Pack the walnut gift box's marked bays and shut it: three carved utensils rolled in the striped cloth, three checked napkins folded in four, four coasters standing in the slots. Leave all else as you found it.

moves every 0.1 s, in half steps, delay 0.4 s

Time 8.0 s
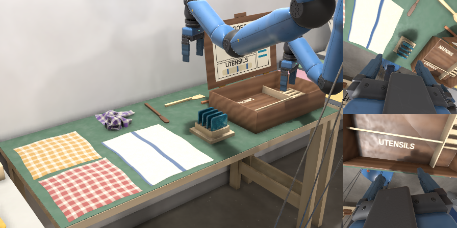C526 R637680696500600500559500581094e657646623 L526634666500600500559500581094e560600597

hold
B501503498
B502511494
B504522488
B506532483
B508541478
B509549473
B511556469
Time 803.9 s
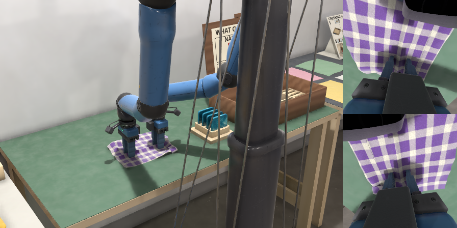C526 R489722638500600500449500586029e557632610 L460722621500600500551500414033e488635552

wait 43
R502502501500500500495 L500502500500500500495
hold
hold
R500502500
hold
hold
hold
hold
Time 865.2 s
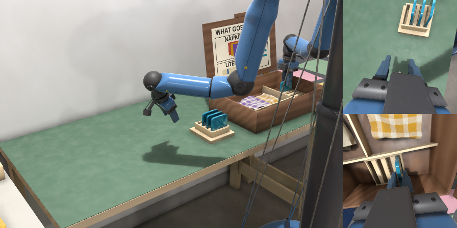C526 R656704766500600500442500582017e664631687 L504689639529584545561520423050e565635597

R500488500
R501480498
R499472497
R489454488
R474440475
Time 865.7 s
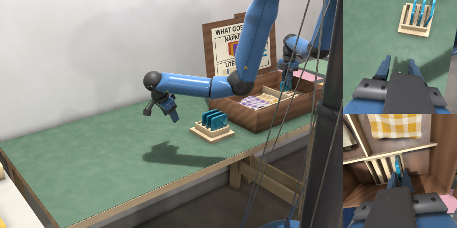C526 R656703766500600500442500582017e664631687 L504689639529584545561520423050e565635597

R454446459
R442464444
R433480438
R430492436
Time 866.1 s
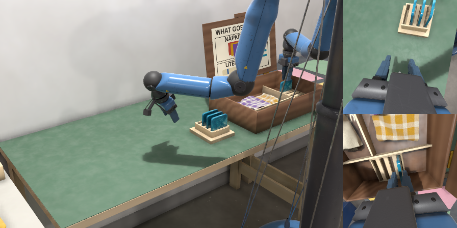C526 R655695764500600500442499582017e664632685 L504689639529584545561520423050e565635597

R430498436
R430500436
R430500436
R430498436
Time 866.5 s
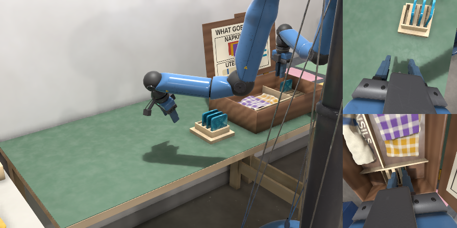C526 R641687752500600501442499582017e662634676 L504689639529584545561520423050e565635597

R430498436
R430498436
R428498436
R428498436
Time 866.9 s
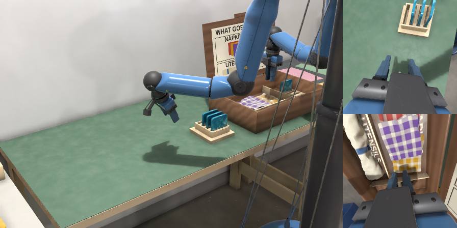C526 R626687738500600501442500582017e662636668 L504689639529584545561520423050e565635597

R430500436
R432500437498498499500
R430500436
R428500434
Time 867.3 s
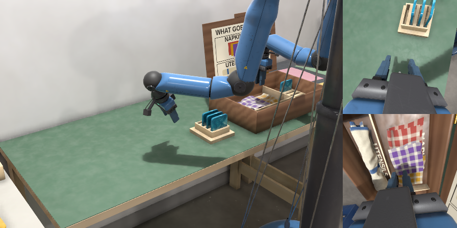C526 R610687724500600501442499582017e661636663 L504689639529584545561520423050e565635597

R430502435
R430502435
R430500436
R432502437
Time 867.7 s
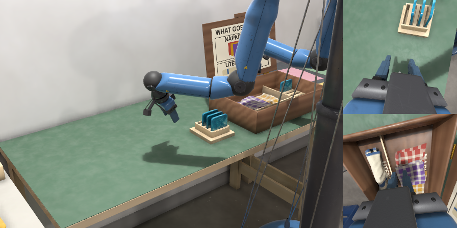C526 R594687710501600500442500581017e658636663 L504689639529584545561520423050e565635597

R430502436
R430500435
R430500435
R430502435
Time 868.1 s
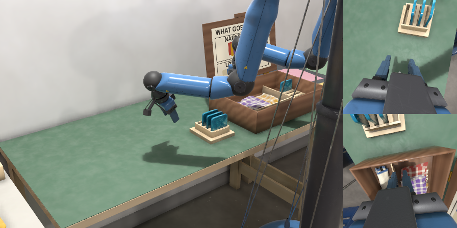C526 R579687696501600500442500581017e652635663 L504689639529584545561520423050e565635597

R432506437
R432512441
R438528451
R449540463
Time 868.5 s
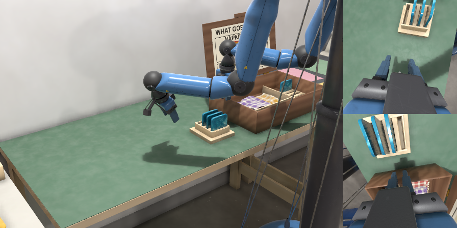C526 R563688681501600500442500581017e642633662 L504689639529584545561520423050e565635597

R471538479
R492530493
R501524503
R501520503
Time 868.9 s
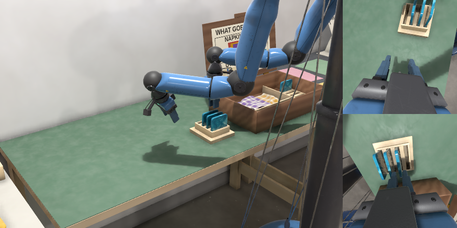C526 R549693670501600500442500581017e629628661 L504689639529584545561520423050e565635597

R502516501
R500510500
hold
hold
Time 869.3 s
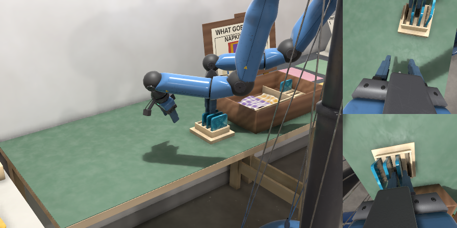C526 R546699668501600500442500581017e624626660 L504689639529584545561520423050e565635597

hold
R502500501
hold
hold
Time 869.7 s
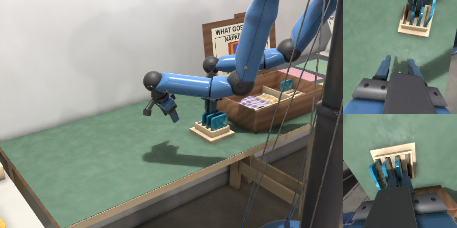C526 R546701668500600500442500581017e624625660 L504689639529584545561520423050e565635597

R500500500500500500493
hold
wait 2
R500498500500500500496
hold
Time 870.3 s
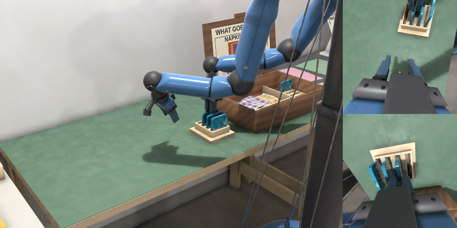C526 R546701668500600500442500581017e624625660 L504689639529584545561520423050e565635597

R500500500500500500497
hold
hold
hold
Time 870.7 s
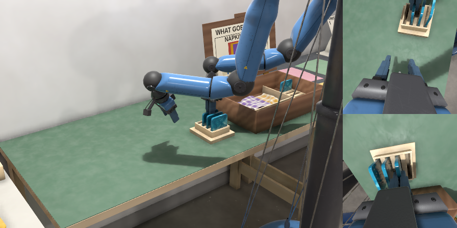C526 R546701668500600500442500581008e624625660 L504689639529584545561520423050e565635597

R501494498
R501488498
R500480500
R500472500
R500462500
R504454501
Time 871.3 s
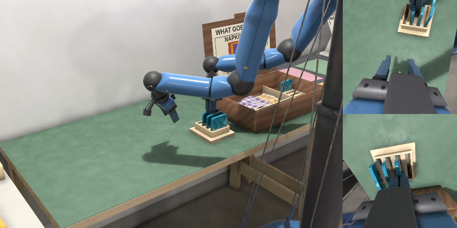C526 R546701668500600500442500581008e624625660 L504689639529584545561520423050e565635597

R515442511
R529434521
R541436529
R551442537
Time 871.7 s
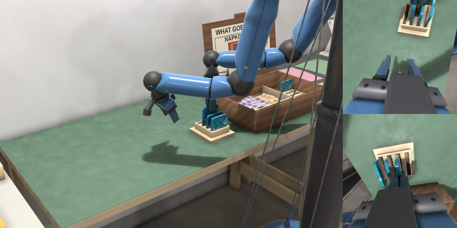C526 R546694668500600500442500581008e625626660 L504689639529584545561520423050e565635597

R557454545
R560466550
R560482556
R561494561
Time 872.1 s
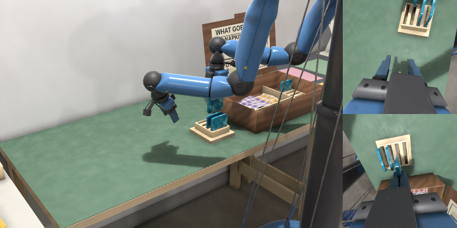C526 R553680673500600500442500581008e631629661 L504689639529584545561520423050e565635597

R562500563
R562500565
R562498565
R564498564
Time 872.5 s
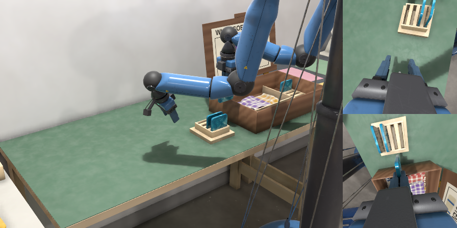C526 R567674685500600500442500581008e640632663 L504689639529584545561520423050e565635597

R565500560
R566504556
R570508553
R570510553
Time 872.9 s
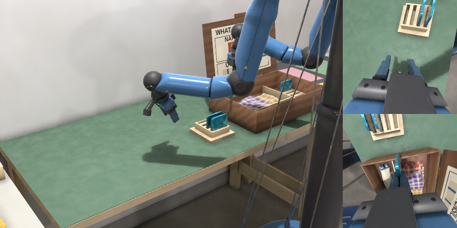C526 R580673699500600500442500581008e649634664 L504689639529584545561520423050e565635597

R570510551
R570508551
R572510552
R570510553
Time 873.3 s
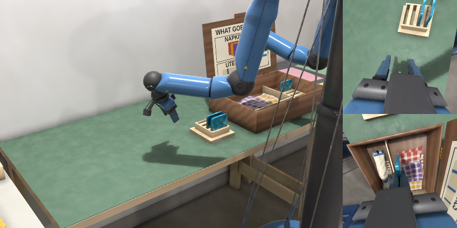C526 R596675711500600499442501581008e656635664 L504689639529584545561520423050e565635597

R569510555
R569512555
R568512557
R566510556
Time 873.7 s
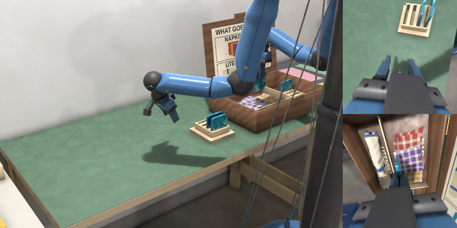C526 R611677722500600499442500581008e661636663 L504689639529584545561520423050e565635597

R566508556
R566508556
R570510553
R570510553
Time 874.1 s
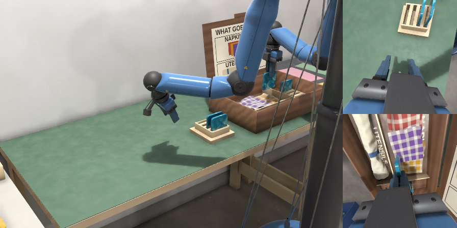C526 R627680735500600499442501581008e663636665 L504689639529584545561520423050e565635597

R571510553
R570512551
R568518550
R563524547
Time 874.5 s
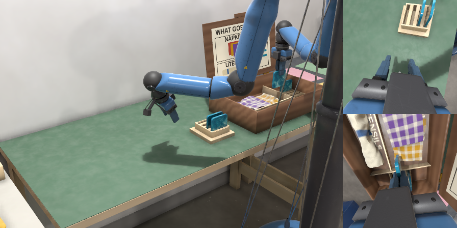C526 R642682746500600499442500581008e663635670 L504689639529584545561520423050e565635597

R537528528
R512528508
R500526500
R499524497
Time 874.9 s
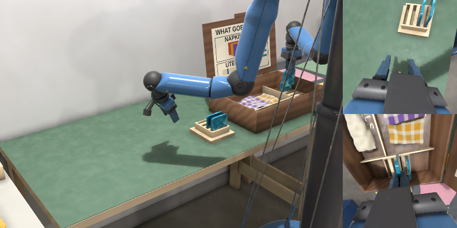C526 R658686757500600499442500581008e665634677 L504689639529584545561520423050e565635597

R498520499
R500520500
R500520500
R500518500
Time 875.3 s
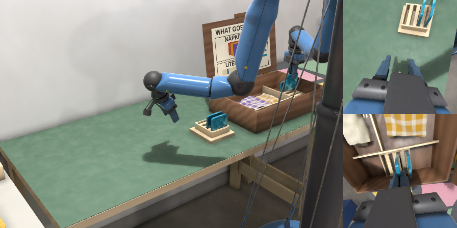C526 R661692760500600500442501581008e666633680 L504689639529584545561520423050e565635597

R500520500
R501522498
R501520498
R501518498
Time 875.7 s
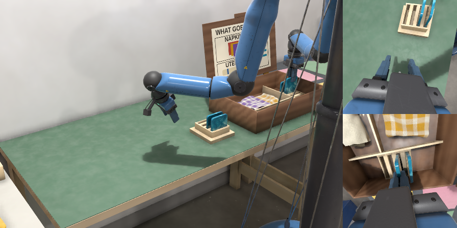C526 R661697760500600500442500581008e666633680 L504689639529584545561520423050e565635597

R501514498
R500510500
hold
hold
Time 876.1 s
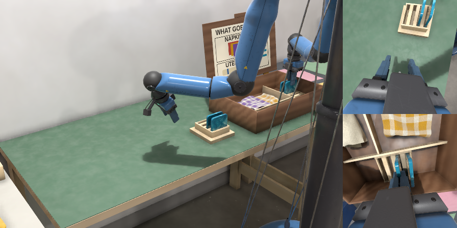C526 R661701760500600500442500581008e666633680 L504689639529584545561520423050e565635597

R501500498500502500509
hold
hold
hold
hold
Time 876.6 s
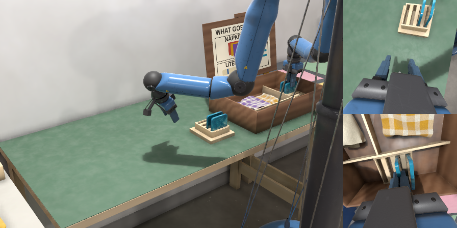C526 R661703760500600500442500581008e666633681 L504689639529584545561520423050e565635597

hold
hold
hold
R499496502
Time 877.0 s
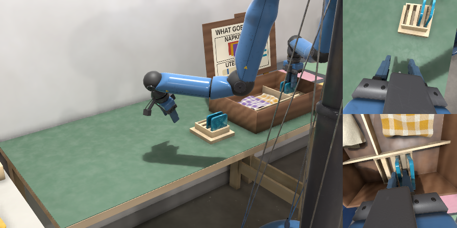C526 R661703760500600500442500582017e666633680 L504689639529584545561520423050e565635597

R500490500
R500480500
R499470497
R487454488
R472442475
